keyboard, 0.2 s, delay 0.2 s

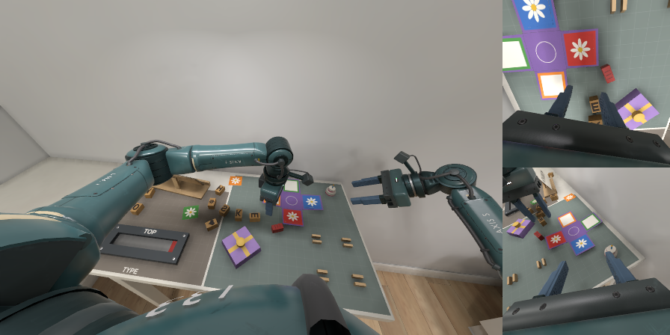R 337 410 357, -70 62 36, 45 0 89, 70. L 69 446 334, 1 100 0, -43 1 -90, 50. Base. Camera 1333, 0 65 76, 100 0 0

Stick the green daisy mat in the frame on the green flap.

L> a43 f1 w3 e7 z11
